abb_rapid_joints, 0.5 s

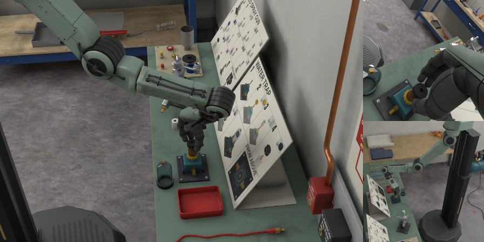R joints 30 34 47 26 -107 -134, 538 -182 123, -1 -1 -100, -28 96 0, 38, tips 20 27 148, 30 85 150, 8 84 150, -13 50 71. Torso joints 825. Camera 260 -1350 1226, 16 75 -65, 97 -23 -3
MoveAbsJ [29.8,34.2,46.6,25.7,-107.4,-133.7], vmax, fine, tool0;
g_MoveTo 37.8;
Set_thumb [19.8,27.5,148.0];
Set_index [30.1,84.6,149.7];
Set_middle [8.0,84.1,149.6];
Set_ring [-13.3,50.3,71.4];
Set_torso [824.8];

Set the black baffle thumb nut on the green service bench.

MoveAbsJ [36.0,17.8,73.2,37.2,-92.3,-91.0], vmax, fine, tool0;
g_MoveTo 39.1;
Set_thumb [19.5,26.9,148.0];
Set_index [30.0,85.0,149.7];
Set_middle [8.0,84.6,149.6];
Set_ring [-13.3,49.1,78.9];
